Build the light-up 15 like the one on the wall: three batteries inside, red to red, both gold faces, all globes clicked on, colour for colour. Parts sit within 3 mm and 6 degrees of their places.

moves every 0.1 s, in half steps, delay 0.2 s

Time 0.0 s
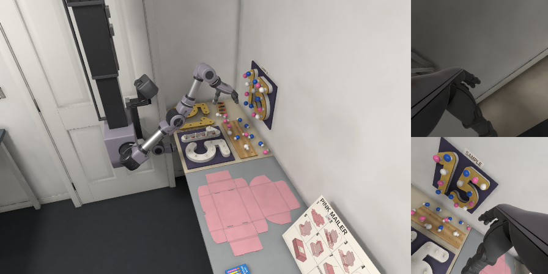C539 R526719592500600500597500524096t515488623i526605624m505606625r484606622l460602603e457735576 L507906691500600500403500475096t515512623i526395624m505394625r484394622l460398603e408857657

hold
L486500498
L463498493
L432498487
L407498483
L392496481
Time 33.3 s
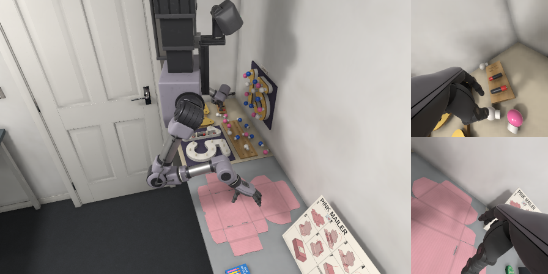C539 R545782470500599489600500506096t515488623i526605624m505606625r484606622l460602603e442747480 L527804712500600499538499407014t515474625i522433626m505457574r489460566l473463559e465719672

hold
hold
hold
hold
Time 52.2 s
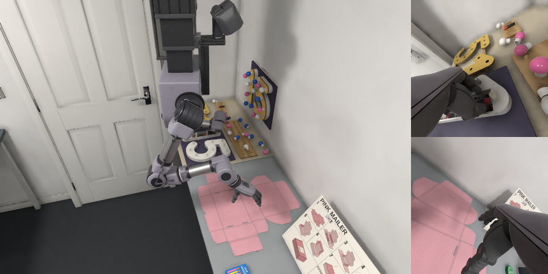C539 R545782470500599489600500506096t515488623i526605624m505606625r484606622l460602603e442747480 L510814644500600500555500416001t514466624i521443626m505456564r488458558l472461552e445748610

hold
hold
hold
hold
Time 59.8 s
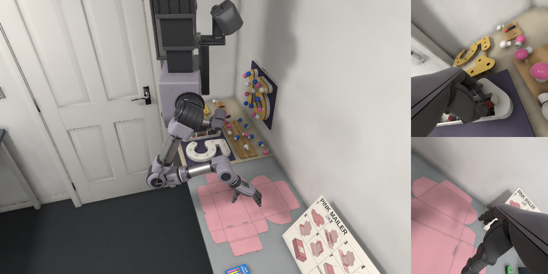C539 R545782470500599489600500506096t515488623i526605624m505606625r484606622l460602603e442747480 L510810648500600500554500416004t515468623i521442625m505456566r488458559l473461554e445747616

L524474610500506500500t500506501i501492501m500500506r500501505l500501504
L521480608500506500500i501493502m500501507r500501505l500501505
L521484606500508500500i500496501m500500506r500501504l500501504
L523486608500508500500t500502500r500501503l500500503
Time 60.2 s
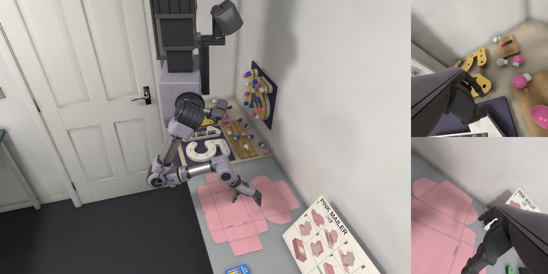C539 R545782470500599489600500506096t515488623i526605624m505606625r484606622l460602603e442747480 L515804669500600500551500414012t515473624i522435625m505456570r489459563l473462556e448738645

L524490612500508500500i500499500l500500502
L523492608500506500500t500501500m500500501
L523494606500508500500
L521496608500508500500
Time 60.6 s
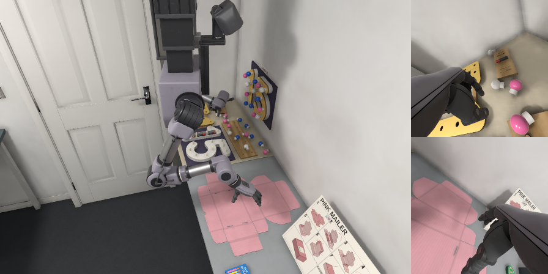C539 R545782470500599489600500506096t515488623i526605624m505606625r484606622l460602603e442747480 L520802692500600500546500411014t515474624i522433626m505457574r489460565l473462559e456722667

L522500610500508500500
L524504610500506500500
L523512608502506500500
L522518600502506500500
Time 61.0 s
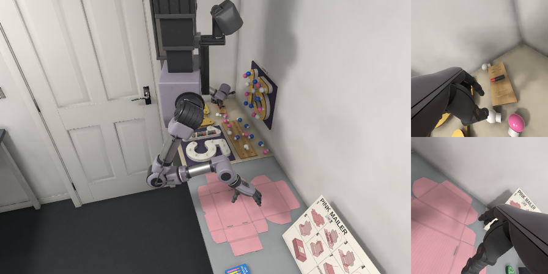C539 R545782470500599489600500506096t515488623i526605624m505606625r484606622l460602603e442747480 L525802714500600499542499409015t515475624i522433626m505457574r489460565l473462559e465715675

L514526571
L508526539
L504518514
L502508502
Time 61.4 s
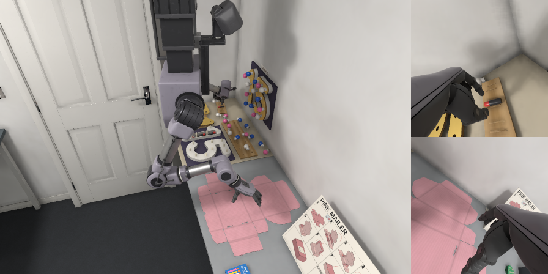C539 R545782470500599489600500506096t515488623i526605624m505606625r484606622l460602603e442747480 L529806730500600499539499408015t515475624i522433626m505457574r489460566l473462559e472723671

hold
hold
hold
hold
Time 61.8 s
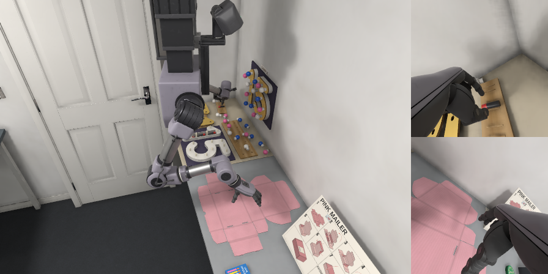C539 R545782470500599489600500506096t515488623i526605624m505606625r484606622l460602603e442747480 L529807730500600500539500408015t515475624i522433626m505457574r489460566l473462559e473724670

hold
hold
hold
hold
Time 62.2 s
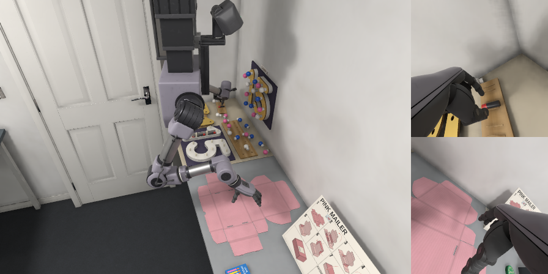C539 R545782470500599489600500506096t515488623i526605624m505606625r484606622l460602603e442747480 L529807730500600500539500408015t515475624i522433626m505457574r489460566l473462559e473724670

hold
hold
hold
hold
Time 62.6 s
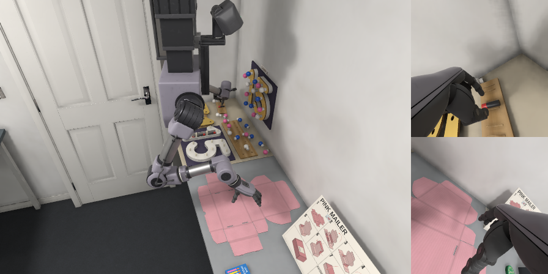C539 R545782470500599489600500506096t515488623i526605624m505606625r484606622l460602603e442747480 L529807730500600500539500408015t515475624i522433626m505457574r489460566l473462559e473724670

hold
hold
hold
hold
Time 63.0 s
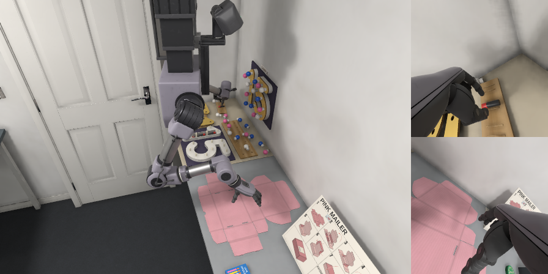C539 R545782470500599489600500506096t515488623i526605624m505606625r484606622l460602603e442747480 L529807730500600500539500408015t515475624i522433626m505457574r489460566l473462559e473724670

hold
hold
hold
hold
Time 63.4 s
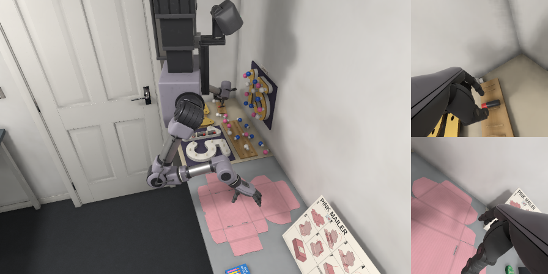C539 R545782470500599489600500506096t515488623i526605624m505606625r484606622l460602603e442747480 L529807730500600500539500408015t515475624i522433626m505457574r489460566l473462559e473724670

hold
L500508502500502500500
L502520502
L504532501500502502500
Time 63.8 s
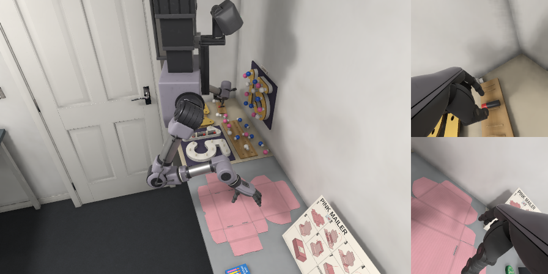C539 R545782470500599489600500506096t515488623i526605624m505606625r484606622l460602603e442747480 L529808730500600500539500408015t515475624i522433626m505457574r489460566l473462559e473725670

L506540501
L504534501
L500524502
L498510502
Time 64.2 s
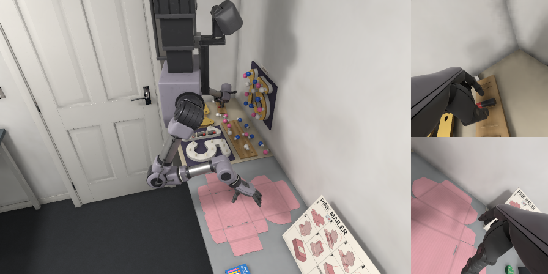C539 R545782470500599489600500506096t515488623i526605624m505606625r484606622l460602603e442747480 L530814731499600500538500407015t515475624i522433626m505457574r489460566l473462559e477730666

hold
Li500499500
Lt500497500i499503500
L500502500t500495500i499505500
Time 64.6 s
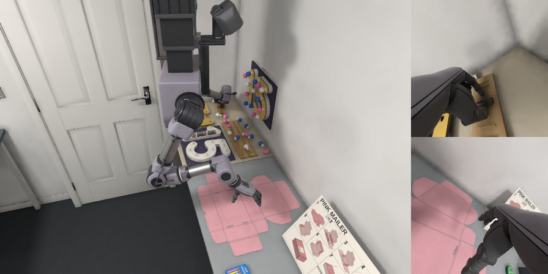C539 R545782470500599489600500506096t515488623i526605624m505606625r484606622l460602603e442747480 L530816731499600500538500407014t515475624i522433626m505457574r489460566l473462559e479732664

hold
Lt500496500i499506500
Lt500496500i499506500
Li499506500
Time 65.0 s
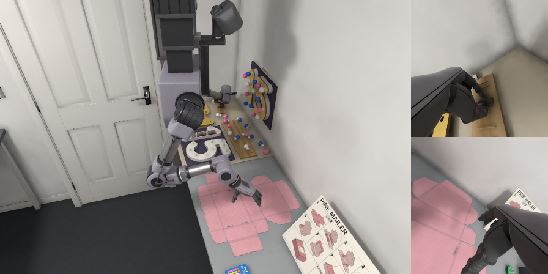C539 R545782470500599489600500506096t515488623i526605624m505606625r484606622l460602603e442747480 L530816731499600500538501407008t515470624i522437626m505457574r489460566l473462559e479732664

Lt500496500i499507499
Lt500501500i499507499
Lt501500500i499505499
Lt501495499i500506498m500500499l500500499
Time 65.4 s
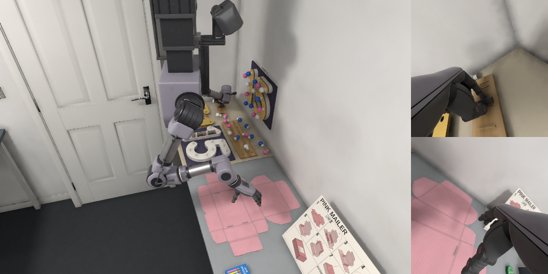C539 R545782470500599489600500506096t515488623i526605624m505606625r484606622l460602603e442747480 L530816731499600500538501407003t515468625i521442626m505457574r489460566l473462559e479732664

Lt501490497i499506497m500500497r500500497l500500497
hold
Lt501491498i499507498m500500497r500500497
Lm500500497r500500497l500500498
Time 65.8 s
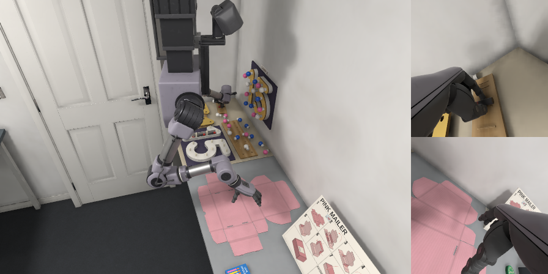C539 R545782470500599489600500506096t515488623i526605624m505606625r484606622l460602603e442747480 L530816731499600500538500407002t514467624i521444626m505457572r489460564l473462558e479732664

Lm500500497l500500498
Lm500500497r500500497l500500498
Lm500500497r500499498l500499498
hold
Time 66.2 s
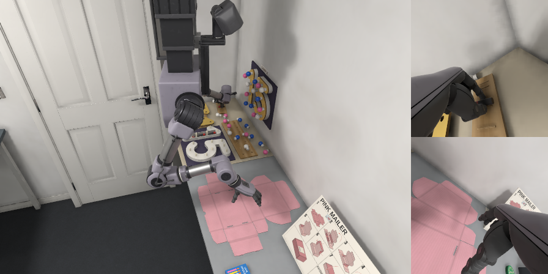C539 R545782470500599489600500506096t515488623i526605624m505606625r484606622l460602603e442747480 L530816731499600500538501407002t514467624i521444626m505457568r489460561l473462555e479732664

Lt502492498m500499498r500499499l500499498
hold
Lm500499499r500499499l500499499
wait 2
L502488486500504500500
L505472467500512500500
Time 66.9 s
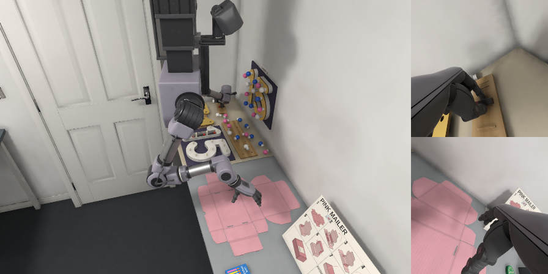C539 R545782470500599489600500506096t515488623i526605624m505606625r484606622l460602603e442747480 L530816731499600500538501407002t514467624i521444626m505455565r488458558l472460552e479732664

L509462446500522502500
L512460430500532502500
L513466423500538502500
L513470423500540502500
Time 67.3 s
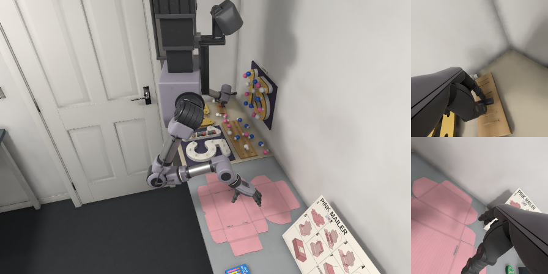C539 R545782470500599489600500506096t515488623i526605624m505606625r484606622l460602603e442747480 L531809721498600501524502403002t514467624i521444626m505455565r488458558l472460552e469726668

L514472425500540502500
L514476427500540502500
L514478429500540502500
L513480432500540502500
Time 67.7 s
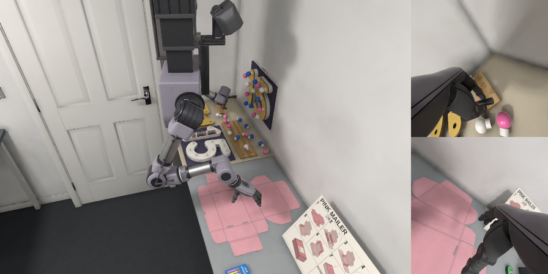C539 R545782470500599489600500506096t515488623i526605624m505606625r484606622l460602603e442747480 L533804708497600503500503400002t514467624i521444626m505455565r488458558l472460552e462721670

L513480434500538502500
L513482434500538502500
L513482434500540502500
L511484434500540502500
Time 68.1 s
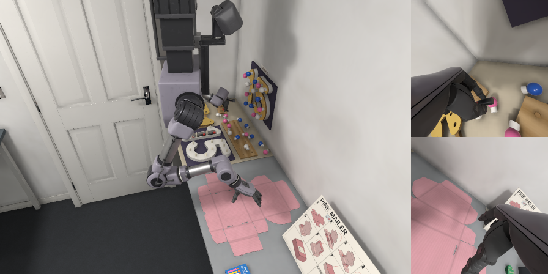C539 R545782470500599489600500506096t515488623i526605624m505606625r484606622l460602603e442747480 L536800694496600505473503404002t514467624i521444626m505455565r488458558l472460552e456718670

L511484438500538502500
L511484436500538502500
L511482436500538502500
L511482436500540502500
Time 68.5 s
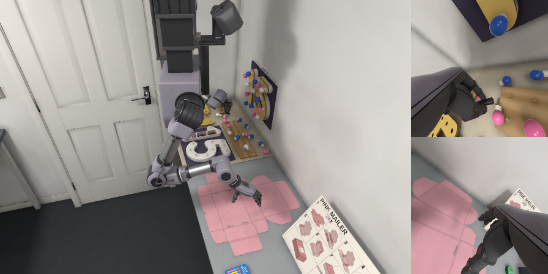C539 R545782470500599489600500506096t515488623i526605624m505606625r484606622l460602603e442747480 L538796680496600506447503415002t514467624i521444626m505455565r488458558l472460552e451718668

L511484436500540502500
L511486436500538502500
L513486434498538502500
L513484434500538502500
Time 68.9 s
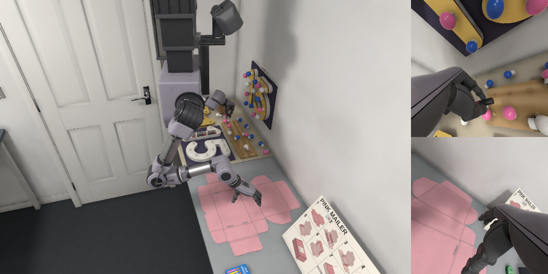C539 R545782470500599489600500506096t515488623i526605624m505606625r484606622l460602603e442747480 L540793667497600508426503433002t514467624i521444626m505455565r488458558l472460552e447720664

L511484436500538502500
L513484432500540502500
L512484430500540500500
L512482428500538502500
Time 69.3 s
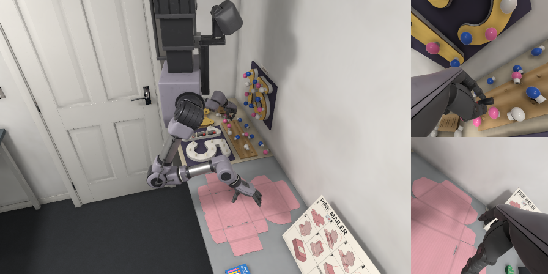C539 R545782470500599489600500506096t515488623i526605624m505606625r484606622l460602603e442747480 L543789652498599510409502459002t514467624i521444626m505455565r488458558l472460552e442727653

L512482426500538502500
L513482423500540502500
L515482421500540502500
L515482421500538502500
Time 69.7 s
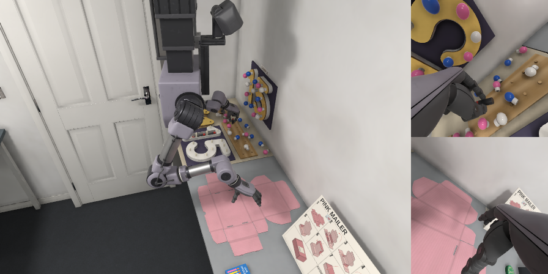C539 R545782470500599489600500506096t515488623i526605624m505606625r484606622l460602603e442747480 L545786639499599511402501482002t514467624i521444626m505455565r488458558l472460552e440735642

L513484432500532502500
L509488448500524502500
L504494473t503492498i499508497
L501498492500504500500
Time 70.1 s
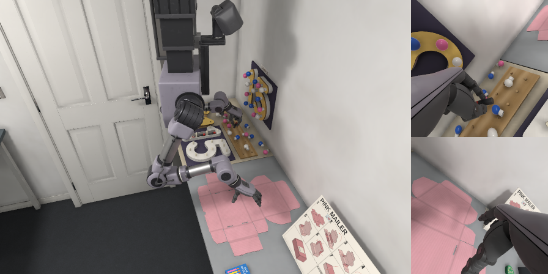C539 R545782470500599488600500506096t515488623i526605624m505606625r484606622l460602603e442747480 L547782623501599512400500508002t514467624i521444626m505455565r488458558l472460552e443746618

L500500500
hold
B499500501
B492498510
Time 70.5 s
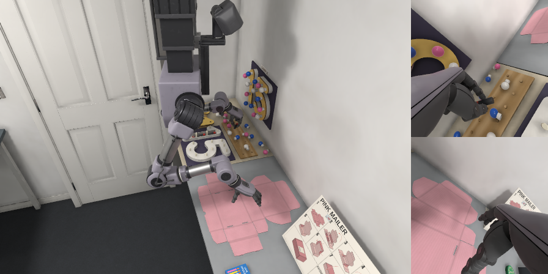C539 R545782470500599489600500506096t515488623i526605624m505606625r484606622l460602603e442747480 L548782622501599512400500510002t515467624i521444626m505455565r488458558l472460552e444747615

B480494525
B466489544
B455485557
B447482567
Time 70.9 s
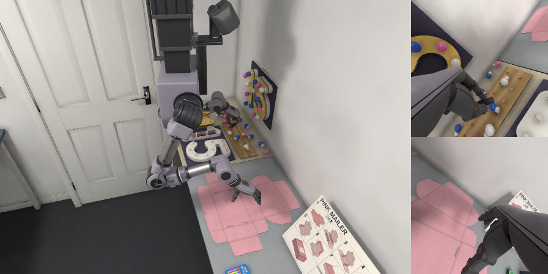C539 R544782472501599489599500510096t515488623i526605624m505606625r484606622l460602603e440747478 L540782624501599512400500505002t515467624i521444626m505455565r488458558l472460552e439747614

B446482569
B449483566
B458486554
B469489541
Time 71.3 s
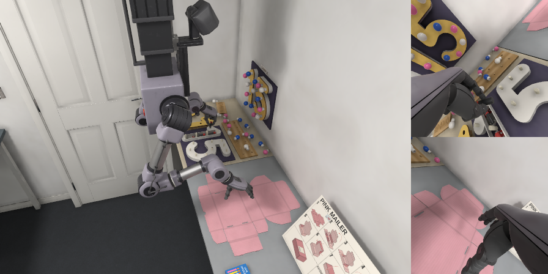C539 R535782479503599489596501528096t515488623i526605624m505606625r484606622l460602603e433747467 L502782627498599511401500487002t515467624i521444626m505455565r488458558l472460552e407747600

B484494521
hold
hold
hold
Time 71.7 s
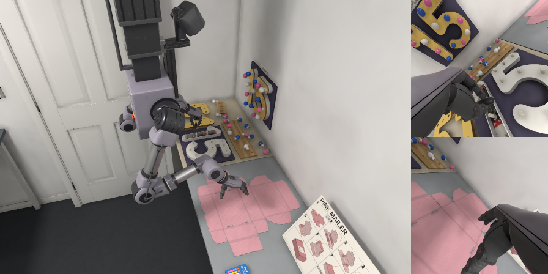C539 R530782481504599489593501538096t515488623i526605624m505606625r484606622l460602603e429747458 L483782626497599511403500477002t515467624i521444626m505455565r488458558l472460552e387747587

hold
Lt501492498
hold
hold
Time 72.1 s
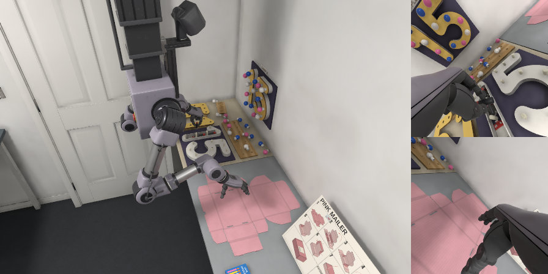C539 R531782482504599489593500538096t515488623i526605624m505606625r484606622l460602603e430747458 L484782626497599511403500477002t515467624i521444626m505455565r488458558l472460552e388747587

L500500500500502500500
L496506503500508500500
L491514507498518500500
L486522512496528501500
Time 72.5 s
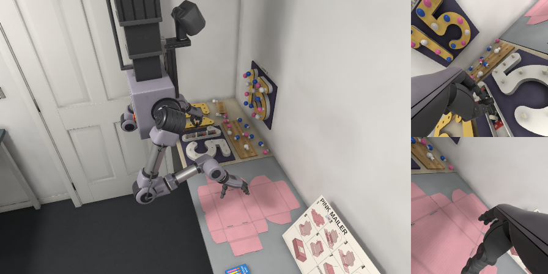C539 R531782482504599489593500538096t515488623i526605624m505606625r484606622l460602603e430747458 L484782626498599511402500479002t514467624i521444626m505455565r488458558l472460552e387746589

L482524515496536503500
L484524514496538503500
L486524512496538501500
L486524512496540501500
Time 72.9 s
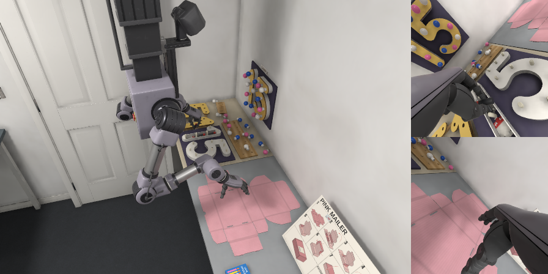C539 R530782482504599490593500538096t515488623i526605624m505606625r484606622l460602603e430747458 L481787629498599510400498502002t514467624i521444626m505455565r488458558l472460552e378737610

L486524512496538501500
L490522512496538501500
L489524510494540501500
L489524510494540501500
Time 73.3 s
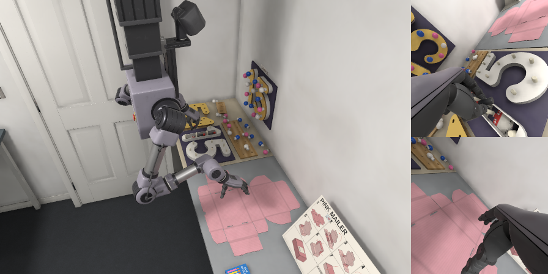C539 R531782482504599489593500538096t515488623i526605624m505606625r484606622l460602603e430747458 L478792631500600508404498529002t514467624i521444626m505455565r488458558l472460552e377725630

L489524510496540501500
L489524510496540503500
L489524510496538503500
L489526510496538503500
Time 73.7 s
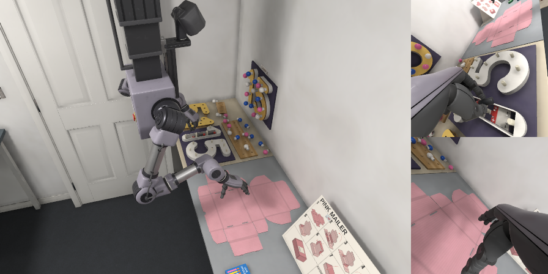C539 R531782482504599489593500538096t515488623i526605624m505606625r484606622l460602603e430747458 L476797633501600505417498555002t514467624i521444626m505455565r488458558l472460552e381719641

L489528508496540503500
L493530505494540503500
L493532507496538501500
L495528507496530501500
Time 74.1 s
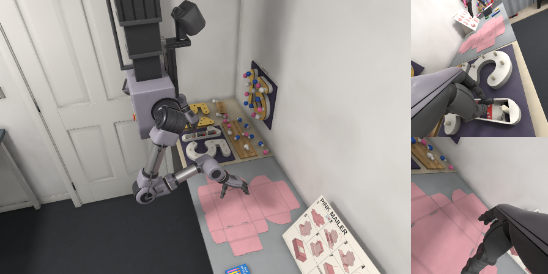C539 R530782482504599489593500538096t515488623i526605624m505606625r484606622l460602603e430747458 L474803635500600502435499576002t514467624i521444626m505455565r488458558l472460552e387723642

L494524503498520500500
L498518500
L500512500500504502500
L500506500
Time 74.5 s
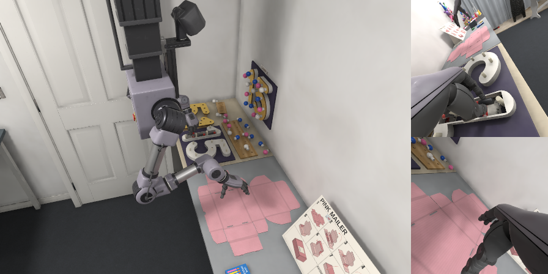C539 R531782482504599489593500538096t515488623i526605624m505606625r484606622l460602603e430747458 L473808635501600500448500585002t514467624i521444626m505455565r488458558l472460552e391729639

hold
hold
hold
hold
hold
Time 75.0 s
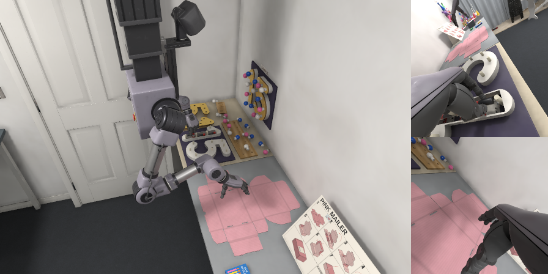C539 R531782482504599489593500538096t515488623i526605624m505606625r484606622l460602603e430747458 L473809635500600500448500586002t514467624i521444626m505455565r488458558l472460552e391730638

hold
L500502500501498494500
L500506500503496490500
L500508500502496486500
L500510498502496486500
